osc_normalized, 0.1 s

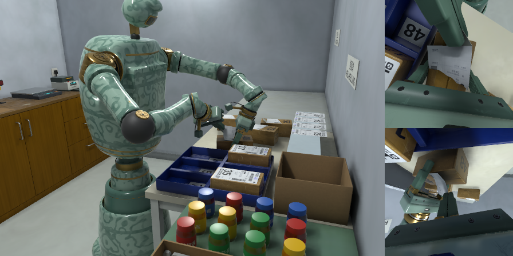R 428 48 119, 31 74 -59, -93 11 -35, 0. L 473 73 50, -38 -11 -92, -28 96 0, 81. Base. Camera 753 -1065 475, -36 88 -30, 93 37 -2

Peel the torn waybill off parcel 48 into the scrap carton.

[0.004, -0.001, 0.008, 0.000, 0.000, 0.000, 1.00, 0.000, 0.000, 0.000, 0.000, 0.000, 0.000, -0.37, 0.000, 0.000, 0.000]
